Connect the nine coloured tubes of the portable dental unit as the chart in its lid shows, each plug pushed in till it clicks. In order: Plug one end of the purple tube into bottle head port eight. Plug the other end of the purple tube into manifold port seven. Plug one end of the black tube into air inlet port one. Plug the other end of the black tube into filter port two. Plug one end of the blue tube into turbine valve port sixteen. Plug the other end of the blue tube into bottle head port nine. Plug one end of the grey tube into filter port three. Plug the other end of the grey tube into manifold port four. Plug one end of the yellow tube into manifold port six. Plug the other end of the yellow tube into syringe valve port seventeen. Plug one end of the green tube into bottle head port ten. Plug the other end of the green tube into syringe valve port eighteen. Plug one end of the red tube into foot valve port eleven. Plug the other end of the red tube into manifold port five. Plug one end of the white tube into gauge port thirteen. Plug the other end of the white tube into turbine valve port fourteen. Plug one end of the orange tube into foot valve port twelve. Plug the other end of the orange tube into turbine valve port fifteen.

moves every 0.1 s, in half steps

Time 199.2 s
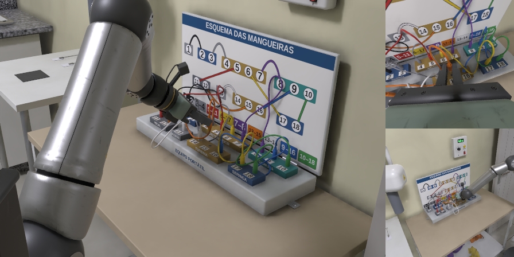C526 R514626523576558531537501407010e473537432

R510544500500500497500
R503524500
R500508500
hold
hold
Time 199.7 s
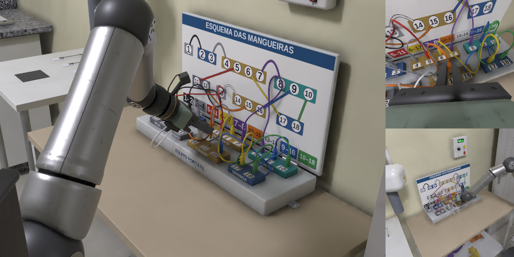C526 R515631523576557531537500407010e474540435

R498512501
R498524501500502500500
R500526500
R500520500
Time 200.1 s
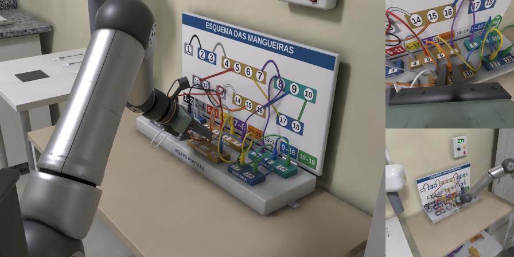C526 R515635523576557530536500407010e474542437

R502516499
R500516500
R500516500
R500518500
